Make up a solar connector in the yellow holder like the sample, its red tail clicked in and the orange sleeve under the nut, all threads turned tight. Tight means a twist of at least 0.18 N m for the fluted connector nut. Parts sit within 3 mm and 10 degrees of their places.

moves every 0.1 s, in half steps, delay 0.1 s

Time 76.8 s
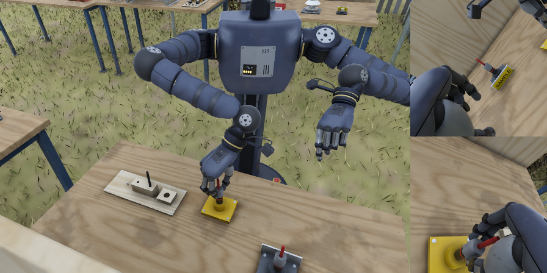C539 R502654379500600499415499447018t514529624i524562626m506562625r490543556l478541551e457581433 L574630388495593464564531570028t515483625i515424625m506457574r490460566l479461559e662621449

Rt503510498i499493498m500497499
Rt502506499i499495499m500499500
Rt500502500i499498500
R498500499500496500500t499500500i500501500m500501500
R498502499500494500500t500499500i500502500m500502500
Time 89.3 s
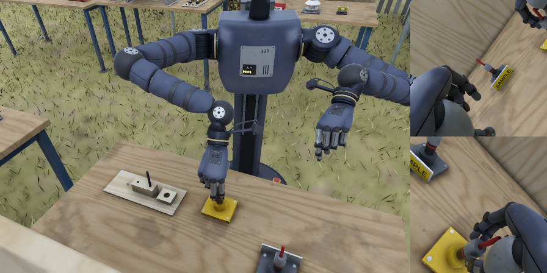C539 R503654379500600500478499402023t515527624i524565625m506565626r490543556l478542551e440584442 L574630388495593464564531570028t515483625i515424625m506457574r490460566l479461559e662621449

R499500502502418501500t500497500i500504500m500505500r500498504l500498504e456494537
R498498501500412500500l500499503e462488535
R496498501498422499500r500498507l501498506
R500498500500430500500t500499500l500500503
R499500498500434500500l500500503
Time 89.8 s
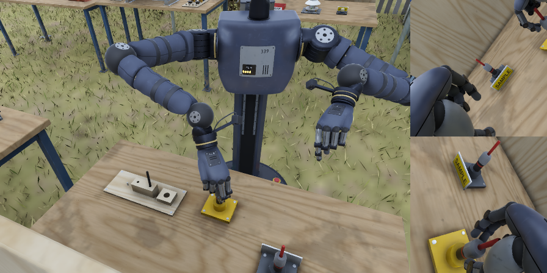C539 R503654379499600500539500408031t515524624i524570625m506571626r490541560l478540555e432583449 L573630389495593464564531570028t515483625i515424625m506457574r490460566l479461559e662621449

R499500498500434500500i500501500r500500502l500500502
R498500499500434500500r500500502e495552496
R500500500500432500500r500500502e500572492
R499500502500422500500l501500501e515588484
R499500502500410500500r500499501
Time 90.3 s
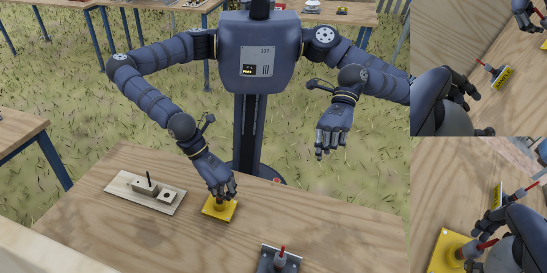C539 R503654379499600500585501447032t515524624i524570625m506571626r490541565l478540558e430594449 L573630388495593464564531570028t515483625i515424625m506457574r490460566l479461559e662621449

R498502499500400500500
R501500498500392500500l500499501
R502500501500388500500
R502500501500392500500e608490440
R502498501499426502500
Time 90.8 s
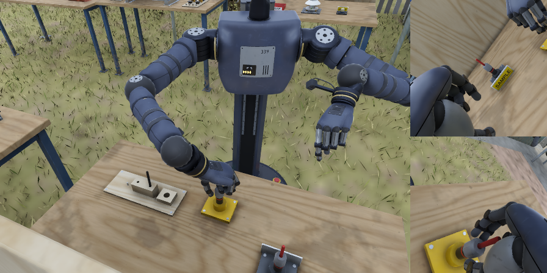C539 R502654379500600500596500527032t515524624i524571625m506571626r490540566l479539559e447605436 L573630388496593464564531570028t515483625i515424625m506457574r490460566l479461559e662621449

R500496500499468502500
hold
hold
hold
hold
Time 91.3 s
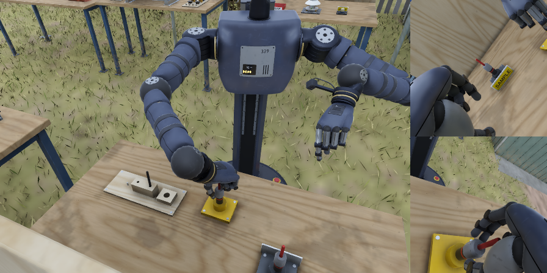C539 R502654379501600500576499565032t515524624i524571625m506571626r490540566l478539560e458603432 L573630389495593464564531570028t515483625i515424625m506457574r490460566l479461559e662621449

R501500498499502502500t500504500i500496500m500494499
R500500500499504502500
R499500502500506500500t500504500
R498500501500512500500t500503500i500496500m500496500
R498500499500548500500t500503500e446498526
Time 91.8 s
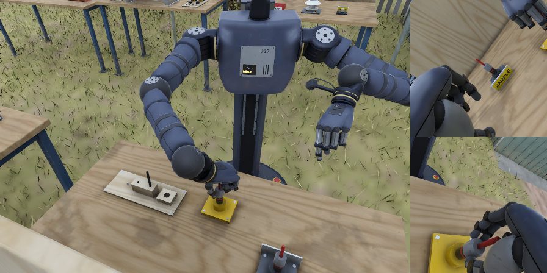C539 R503654379499600500577500564025t515527624i524567625m506566625r490540566l478539560e457603432 L574630388495593464564531570028t515483625i515424625m506457574r490460566l479461559e662621449

R500500500498586499500t500499500i500496500m500501500
R498500501498604499500t502512497i499496499m500496498r500501499l501500499
R499500502499608498500t503525491i498490496m500489495r500500497l501500497e411488559
R500500500499600498500t504534486i497484494m499483493
R502498499499592498500r500500497l501500497e451464539
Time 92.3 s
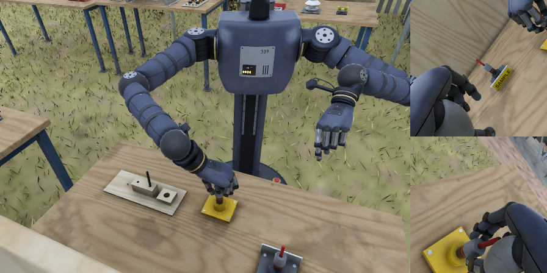C539 R502654379499600500600501506020t515529624i524565625m506564625r490540565l479539559e437602443 L573629389495593464564531570028t515483625i515424625m506457574r490460566l479461559e662621449

R502498499499584498500t504532486i498483494m499483493r500500497l501500497
R502498499499576498500t503526490i498487496m500488495r500500497
R502498499501572498500t502520493i499490497m501491496r500500497l500500498
R502500499502572499500t502519494i498492498m501492497r500500497l500500498e499480502
R502500499500576500500i498491497l500500498e504520495
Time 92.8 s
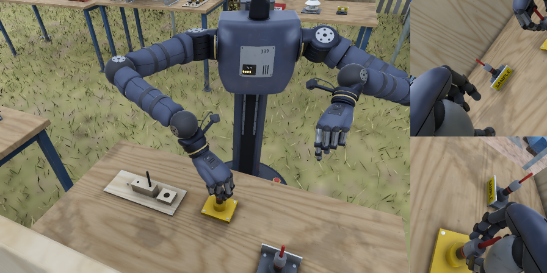C539 R502655379499600500569500428018t515530624i524563625m505563625r490540560l479539554e429593450 L573629389495593464564531570028t515483625i515424625m506457574r490460566l479461559e662621449

R502500499500580500500t502520493m500490496r500501498l500501498e510550488 Le500498500
R501500498500590500500t502519494m500491496e524544476 Le500498500
R501500498500600500500
R501500498498576501500t503520493r499501499l500501499
R501500498499534502500
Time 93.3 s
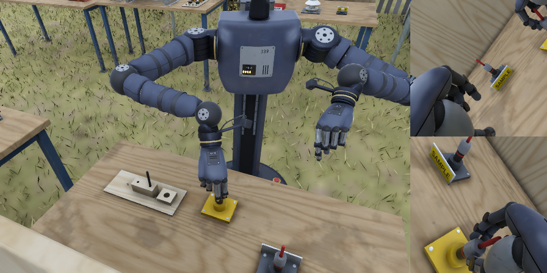C539 R503655379500600500508500400018t514530624i523564625m506563625r491540558l479540552e434600446 L573629388496593464564531570028t515483625i515424625m506457574r490460566l479461559e662621449

Rt504522493m500490496r499501499l500501499
R499498498502502501500i499491497r500502499l500501499
Rt503520494r500501499
R501500498500500500500t501509498i499496499m500496498
R500500500500498500500t499500500i499500500m499500500r500499501l500499501
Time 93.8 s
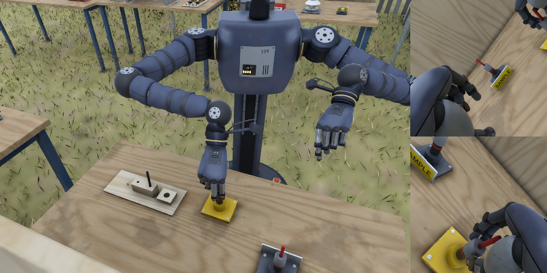C539 R503655379500600500483500401018t514530624i524563625m506563625r490542556l478542551e436600443 L573630388495593464564531570028t515483625i515424625m506457574r490460566l479461559e662621449

R498500499500496500500t500499500i500502500m500502500r500499501
R498500499500494500500t500497500i500503500m500503500
R500500500500466500500t500497500i500504500m500504500
R501500502502426501500t500497500
R498500501500410500500t501497500m500503500r500499502l501500502e460484536
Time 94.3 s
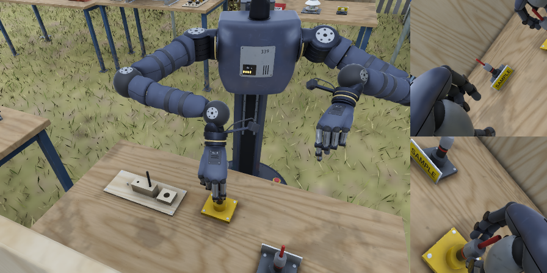C539 R503654378500600500495500400025t513526624i524567625m506567625r490541557l478541552e434601445 L574630388495593464564531570028t515483625i515424625m506457574r490460566l479461559e662621449

R496500501500414500500i500501500m500502500l501498503
R498498499500420500500i500501500r500499506l501499505
R500500500500422500500i500501500m500501500r500500504
R501500498498424499500t501500500i500501500r500500503l500500502
R500500500498424499500r500500502l500500502
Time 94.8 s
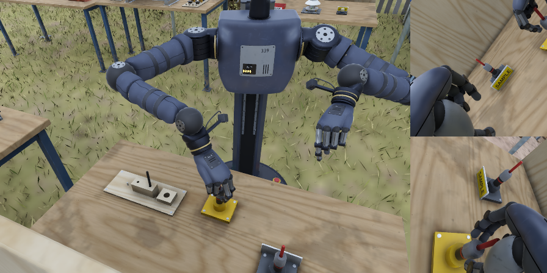C539 R503654379499600500567501425031t514524624i524569625m506570625r490540562l479539556e428599450 L574630388495593464564531570028t515483625i515424625m506457574r490460566l479461559e662621449

R500500500500416500500r500500502e530554478
R500500500502408501500r500500502e551566463
R499504502502402501500r500500502l501500502
R500500500500396500500r500500502
R500498500498420499500
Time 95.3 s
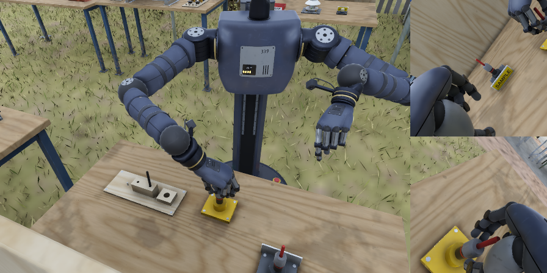C539 R502655378500600500600500496031t515524624i524570625m506570625r490540565l478539558e438610443 L573630388495593464564531570028t515483625i515424625m506457574r490460566l479461559e662621449

R502498501500462500500
R498498501499490502500
hold
R498500499
hold
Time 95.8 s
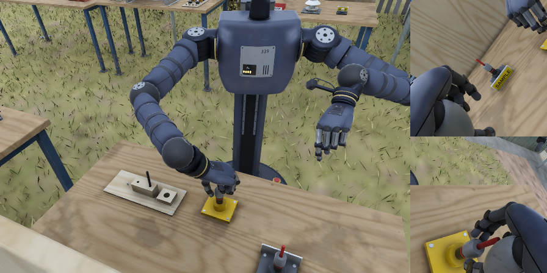C539 R502654379500600500595500532031t515524624i524570625m506570625r490540566l479539560e447610437 L573629388495593464564531570028t515483625i515424625m506457574r490460566l479461559e662621449

Rt500504500i500496500m500495500
R500500500500502500500t500508500i500492500m500492500
R500500500500504500500t501509499i500497500m500496499r500500499l500500499
R499500502500506500500t500502500i500498500m500497500r499500500l500499500
R499500502500506500500t500501500l500499500
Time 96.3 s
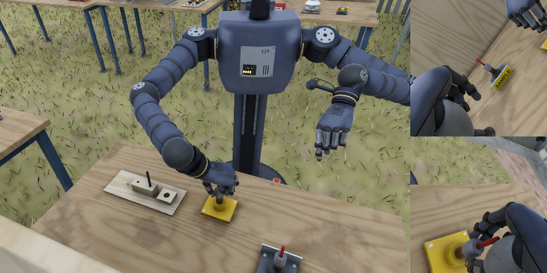C539 R503654378500600500595500531022t515528624i524566625m506564625r490540566l479539560e447610437 L574630388495593464564531570028t515483625i515424625m506457574r490460566l479461559e662621449

R500500500500508500500t501513497i499491498m500492498r500500499l500500499
R500500500500520500500t503526491i498486496m500487495r501500497l501500497
R498502499500552500500t504533486i498483494m499485493e453498530
R498502499500584500500r500500497l501501497
R498500501500596500500t505532487i497482494m499485494r500500497l501501497
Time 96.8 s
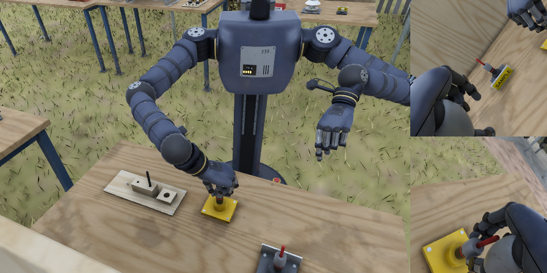C539 R503654378499600500599501510017t514531624i524564625m506562625r490540563l479539557e441610441 L574630388495593464564531570028t515483625i515424625m506457574r490460566l479461559e662621449

R498500501498594499500m500486494
R498500501498590499500r500500497l500500498
R499500502500586500500i496481493r500500497l500500498
R501502502501584498500e490512514
R501502502501588498500t507527488i497483494m501488494r499501498l500501498e505540504
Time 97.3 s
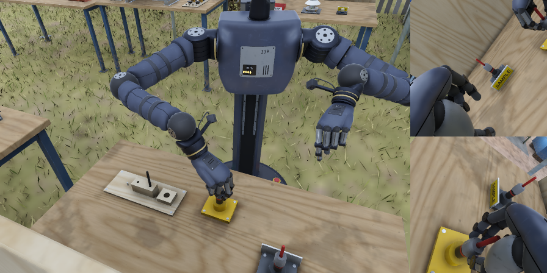C539 R502655379499600500573501432016t512532624i525564625m505561625r491540559l479540554e428607451 L574630388495593464564531570028t515483625i515424625m506457574r490460566l479461559e662621449

R499502502500592500500t509525490i497485495m501489495
R500500500500592500500t511528489i497484495m500487494
R502500501500590500500t512529488i496484494m499485493r500501499l500501499
R502500501500590500500t513529488
R500500500502574501500t515529488r500501499l500501499
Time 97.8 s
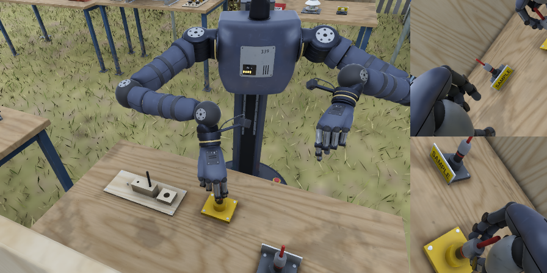C539 R502655379500600499501499400016t508532623i525563625m506563625r490541557l479541552e434614448 L574630388495593464564531570028t515483625i515424625m506457574r490460566l479461559e662621449

R499500502502540501500t518528489r500502499
Rm499490495
hold
R506500500502502501500t518525490i496483494m500491496
Rt519525490
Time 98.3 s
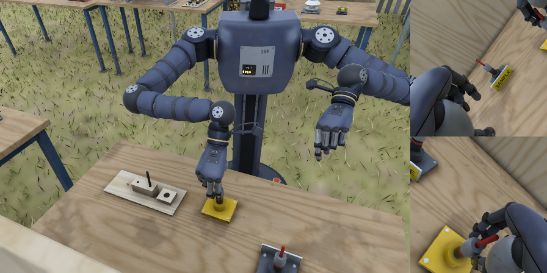C539 R501655379500600499468499405013t508534623i525564625m506559624r490543556l478542551e439615444 L573630388495593464564530570028t515483625i515424625m506457574r490460566l479461559e662621449

R506498500m500493497
R502500499500500500500
Ri497481493m500498499
Rm500501501
hold
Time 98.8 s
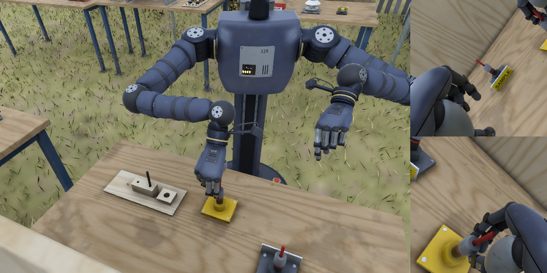C539 R501655379499600499467499406009t512534623i523565626m505552621r490543556l478542551e439615444 L573629389496593464564531570028t515483625i515424625m506457574r490460566l479461559e662621449

R509500497t511516494i499487496
R511500497502496499500t503504499i500497499m500499499
R514498496502492499500t500499500i500501500m500500499
R512498495502492499500t500497500i500502500m500502499
R509498498500492500500t502496500i500503500m500503500
